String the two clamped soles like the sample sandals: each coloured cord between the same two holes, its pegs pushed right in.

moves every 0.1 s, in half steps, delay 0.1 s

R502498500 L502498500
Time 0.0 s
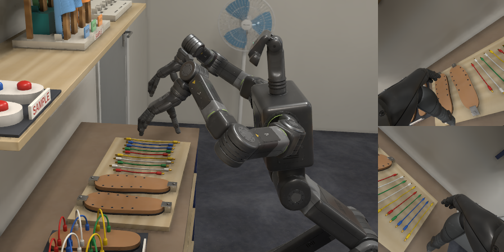C521 R482668770500600500400500496096t515488623i521606624m504606625r487607622l472604602e534653837 L481663661500600500600500504096t515512623i521394624m504394625r487393622l472396602e537647596

B500505500
B501517500
B502533500
B503544500
B503546501
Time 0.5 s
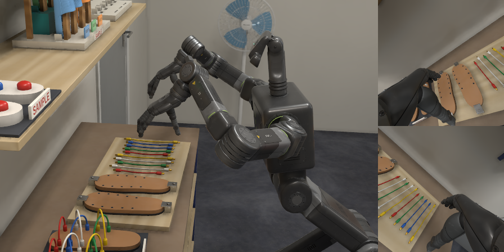C521 R482668762501600499400500496096t515488623i521606624m504606625r487607622l472604602e534653831 L481663653500600499600500504096t515512623i521394624m504394625r487393622l472396602e537647590

B503540501
B502525500
hold
hold
hold
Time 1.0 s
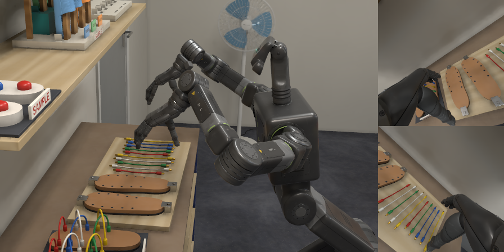C521 R482668746500600500400500496096t515488623i521606624m504606625r487607622l472604602e534653814 L481663637500600500600500504096t515512623i521394624m504394625r487393622l472396602e536647573

hold
hold
hold
hold
hold
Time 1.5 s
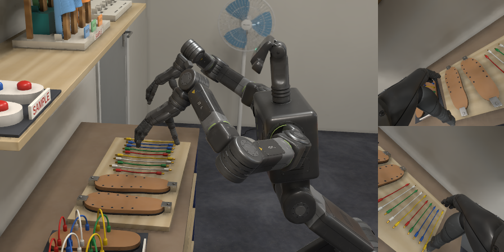C521 R482668747500600500400500496096t515488623i521606624m504606625r487607622l472604602e534653815 L481663638500600500600500504096t515512623i521394624m504394625r487393622l472396602e537647574

hold
hold
hold
Ri499500500m500496500
Ri497500500m500476497r500484501l500495502
Ri496500500m501449480r500456492l502471507
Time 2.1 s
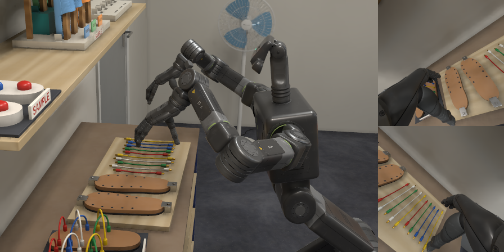C521 R482668747500600500400500496096t515488623i521606624m504606625r487607622l472604602e534653815 L481663638500600500600500504096t515512623i521394624m504394625r487393622l472396602e537647574

Ri495500500m502445456r502438465l506442491
Rm502465456r503452448l507441463
Rm501487473r502478457l505466455
Rl501493468
Rm500499495r500500495l500501489
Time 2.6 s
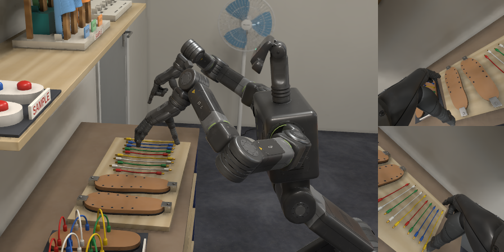C521 R482668747500600500400500496072t515488623i515605624m506545579r490540574l479538574e534653815 L481663638500600500600500504096t515512623i521394624m504394625r487393622l472396602e537647574

Rr500500498
Rr500500498l501500498
Rr500500498l500501497 Li499500500m500510500r500504501
Rr500500498l500500498 Li497500500m500534493r500524499l501512505
Rl500500498 Li495500500m501555471r501558481l504543504
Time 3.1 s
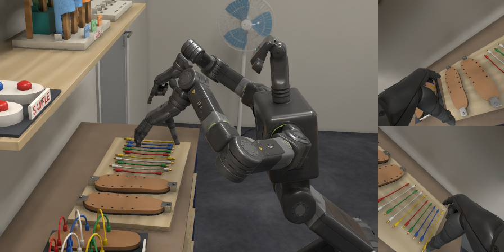C521 R482668747500600500400500496072t515488623i515605624m506544575r490540568l479539561e534653815 L481663638500600500600500504096t515512623i521394624m504396625r488394622l472396602e537647574

Li495500500m502549457r502560455l507563481
Lm502527461r503539449l506550456
Lm501508479l503523457
Lm500502493r501501488l500502475
Lm500501495r500501497l500500494
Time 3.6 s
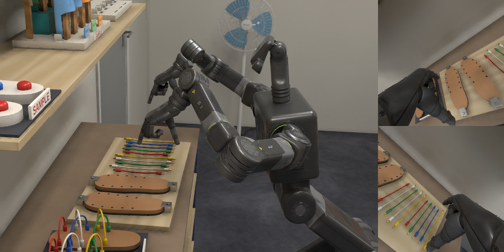C521 R482668747500600500400500496072t515488623i515605624m506544574r490540567l479539560e534653815 L481663638500600500600500504072t515512623i515395624m506456580r490461572l479462569e537647574

Lr500499496l500499496
hold
R504500497498498498500 Lr500499498l501500498
R507504495497498496500 Ll501500500
R510510489495496491500
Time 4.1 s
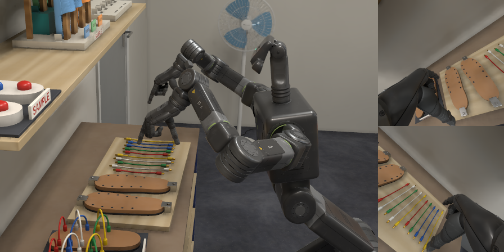C521 R482668747501600500400501495072t515488623i515605624m506544574r490540567l479539560e534653815 L481663638500600500600500504071t515512623i515395624m506457575r490460566l479461560e537647574

R512514485494492487500
R515518480490490483500e500500500
R519522476487490478500e503502504
R524522473483490476500e502504502
R528522470479488473500e502506502
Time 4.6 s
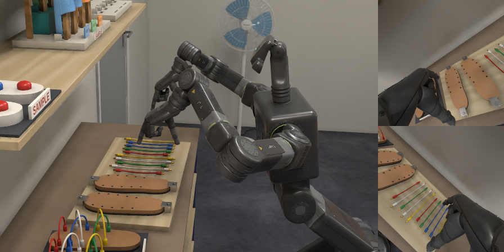C521 R485673742514599492402513488072t515488623i515605624m506544574r490540567l479539560e533653815 L481663638500600500600500504071t515512623i515395624m506457575r490460566l479461560e537647574

R531520466476486470500e502508502
R533516464474488466500e500508502
R536510460471488464500e498508500
R536504458465490461500e500512502
R534496456459492458500e502510502
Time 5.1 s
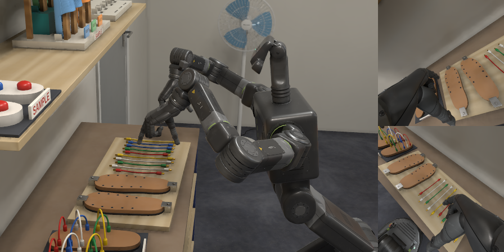C521 R494677732543587475411536472072t515488623i515605624m506544574r490540567l479539560e533655815 L481663638500600500600500504071t515512623i515395624m506457575r490460566l479461560e537647574

R530486458458496456500e500512502
R524474459456500456500e500514502
R514464459452504455500e500514502
R501454464448510453500e502512502
R486446468446516450500e502512502
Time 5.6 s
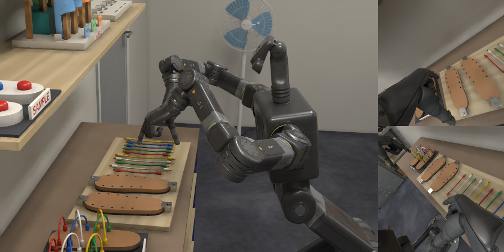C521 R502671720571548448429551452072t515488623i515605624m506544574r490540567l479539560e533658815 L481663638500600500600500504071t515512623i515395624m506457575r490460566l479461560e537647574

R468434471444524448500e503514504
R443420470443536442500e498514500
R419406469441546429500e494512497
R403400473444552420500e489514492
R395406482447550414500e485516490
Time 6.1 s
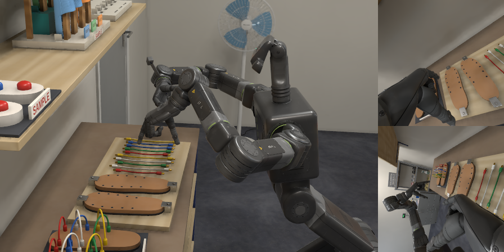C521 R489650711560479422442555440072t515488623i515605624m506544574r490540567l479539560e533661815 L481663638500600500600500504071t515512623i515395624m506457575r490460566l479461560e537647574

R396418494450546410500e484514488
R395438504450542406500
R395458516450538404500
R398482525449534402500
R407508530449530402500
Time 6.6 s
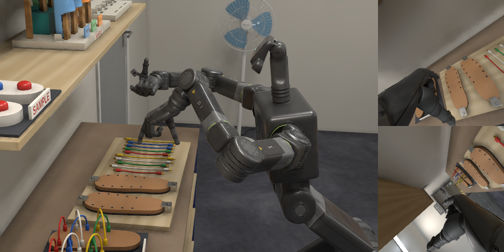C521 R457630711484424437466564431072t515488623i515605624m506544574r490540567l479539559e529665813 L481663638500600500600500504071t515512623i515395624m506457575r490460566l479461560e537647574

R417532531449528400500
R429552531449528400500
R446568529452528405500
R462582527456528407500
R479586523459526412500
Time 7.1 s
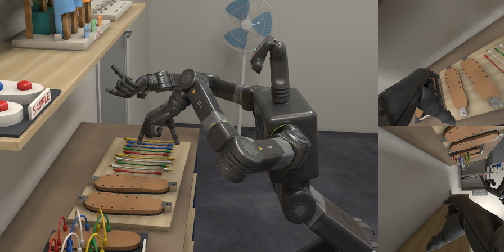C521 R433642722413453483495543410072t515488623i515605624m506544574r490540567l479539559e525669809 L481663638500600500600500504071t515512623i515395624m506457575r490460566l479461560e537647574

R493588523461528412500
R505580523467526417500
R513562522474522426500
R517542521480518437500
R522524517485514448500
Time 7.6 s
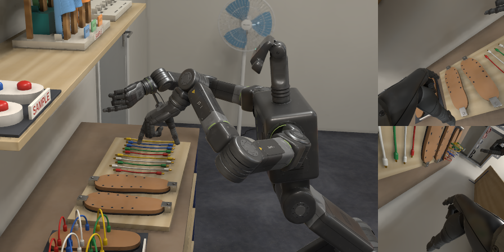C521 R431666729404525509494514401072t515488623i515605624m506544574r490540567l479539559e523669807 L481663638500600500600500504071t515512623i515395624m506457575r490460566l479461560e537647574

R524512513486510456500
R527508512487506460500e500480500
R527504508491504464500e500478500
R527500506492504469500e498482498
R526496503492502473500e497486496
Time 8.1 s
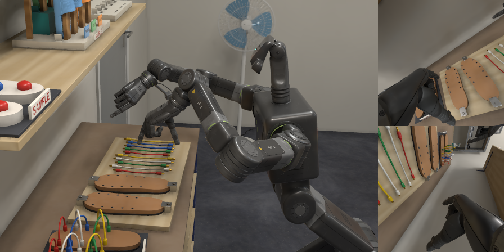C521 R438672732423563511489504401072t515488623i515605624m506544574r490540567l479539559e522664807 L481663638500600500600500504071t515512623i515395624m506457575r490460566l479461560e537647574

R524494503493502477500e502486500
R522494501494500481500e502486500
R518496500496500485500
R512496500497500490500
R508496499499500494500
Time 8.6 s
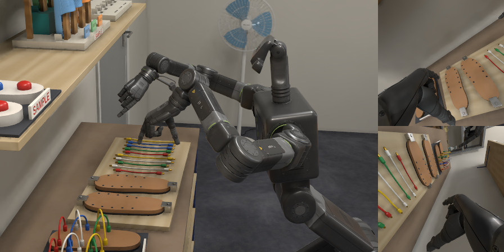C521 R444672733437577507489500401072t515488623i515605624m506544574r490540567l479539559e523660807 L481663638500600500600500504071t515512623i515395624m506457575r490460566l479461560e537647574

hold
R504498501
hold
R502498500
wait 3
R504496499
hold
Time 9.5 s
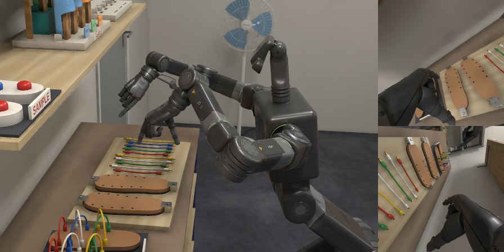C521 R445672733439579507489500401072t515488623i515605624m506544574r490540567l479539559e523660806 L481663638500600500600500504071t515512623i515395624m506457575r490460566l479461560e537647574

hold
hold
R502502500i500498501 L501498496i500502501
R502522500t500506502i500488502 L493498475494502501500t500494502i500512502
R502544500t500511501i500483501 L485498449488504500500t500489501i500517501
R502556500t500511501 L475500428482506500500t500489501
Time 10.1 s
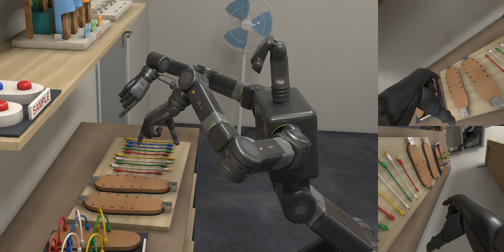C521 R445674732439579507489500401069t515489623i515602625m506544574r490540567l479539559e523661807 L480663636500600498600500504069t515511623i515398625m506457575r490460566l479461560e537647573

R502554500t500511500i500490500 L469500413480508501500t500489500i500510500
R502534500t500511500i500489500 L468500409478508501500t500489500i500511500
Rt500512500i500487500 L468500409478508501500t500488500i500513500
Rt500511500i500488500 L468500407476508501500t500489500i500512500
Rt500510500i500488500 L470500407478508501500t500490500i500512500e520504485
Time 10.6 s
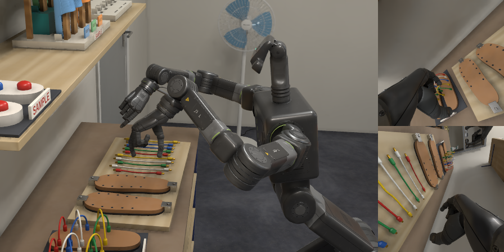C521 R445684732439579507489500401039t515507625i515579625m506544574r490540567l479539559e524666808 L471663614499598481600500497039t515493625i515421625m506457575r490460566l479461560e543650569

Rt500510500i500489500 L470500409477508503500t500490500i500511500
Rt500509500i500495500 L470498411477508503500t500491500i500505500
Rt500510500i500495500 L472500422480508501500t500490500i500505500
Ri500499500 L476500436484506502500i500501500
Rt501510498i502486497m500500499r500501498l500500499 L489498464490502501500t501490498i502514497m500500498r500500499l500500499
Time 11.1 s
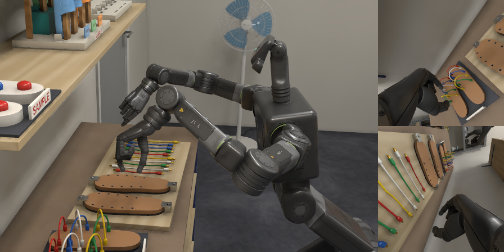C521 R445684732439579507489500401018t515522625i515567625m506543574r490540567l479539559e524666808 L462664590496593462599500490018t515478625i515433625m506457575r490460566l479461560e547652566

Rt500502500i500499500m501500500r500501499l501500500 Lt500498500i500501500m500499500r499500500
Rt500504499i500497499m501500500 L502496500t500496499i500503499r500500499
Rt501517495i502488495m500500498r500500498l500500499 Lt501483495i502512495m500500498r500499498l500500498
Rt499501500i499503500m499500500r500500501l500500501 Lt499499500i499497500m500501500r500499500l500500501
Rt500503500i500498500m499500500r500499500l500500499 Lt500497500i500502500l500499500
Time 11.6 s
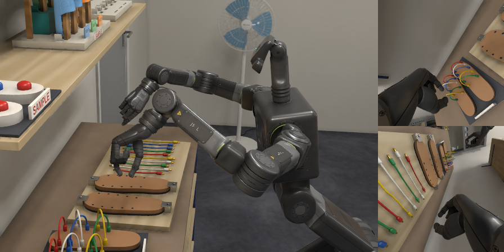C521 R445684732439579507489500401003t516532623i516558624m507544574r490540565l479539559e524666808 L460664585495591458599500489003t516468623i516442624m506456574r490460565l479461559e547653566

Rt499491503i498511504m500500501r500500501l500500501 L504496503t499509503i498489504m500500502r500500501l500500501
Ri499506502m500500501 Li499494502
hold
L504496503
hold
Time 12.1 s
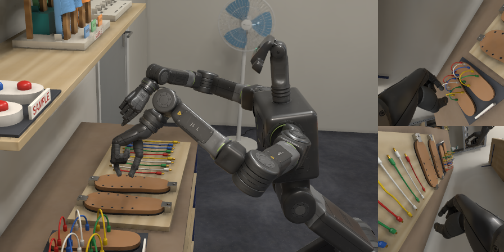C521 R445684732439579507489500401009t515530625i515564626m506544575r490540566l478539560e524666808 L461664585495591458599500489009t515470625i515436626m506456575r490459566l478461559e547653566

hold
R502498472 L499514520510500499500
R500500441 L496530542522500499500
R499506419e458492454 L494546558533500498500
R498518413e458496450 L493552566537500497500e494516497
R501540419 L494556572539500495500
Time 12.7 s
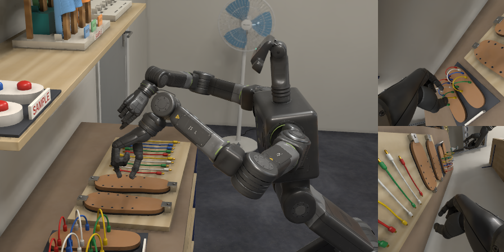C521 R444685722439579507489500401010t515529625i515564626m506544575r490540566l478539560e519665803 L460670593496596471599500489009t515471625i515436626m506456575r490459566l478461559e546655566

R501560432 L496554574541500495500
R500576439 L494554574541500497500
R500582441 L494556574541500497500
R500572452 L495556570539500497500
R501556462 L495556570539500497500
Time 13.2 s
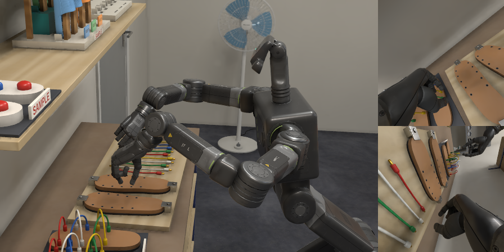C521 R443701703439579507489501401010t515529625i515564626m506544575r490540566l478539560e510672791 L458685613501600507599500489009t515471625i515436626m506456575r490459566l478461559e545661566

R503532478 L494558572541500497500e496530501
R503510492e497502494 L494558572541500497500
L495550564535500497500
R502496502 L497540554529500498500
L498524532516500498500
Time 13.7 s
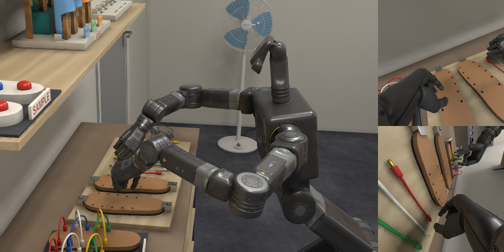C521 R443709698439579507489500401010t515529625i515564626m506544575r490540566l478539560e509675788 L457700632504592540599500489009t515471625i515436626m506456575r490459566l478461559e544669566

hold
hold
hold
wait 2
R501498504500502500500
hold
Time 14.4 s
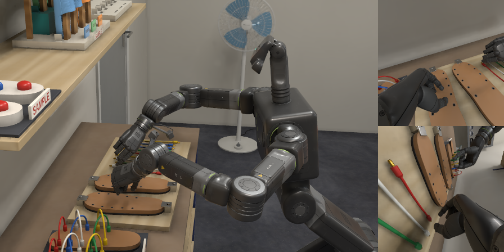C521 R443709698439579507489500401010t515529625i515564626m506544575r490540566l478539560e509675788 L456703636505588547599500489009t515471625i515436626m506456575r490459566l478461559e543672567

hold
hold
R504518501498496500500t500502500i500498500
R506538501498494500500
R506540503
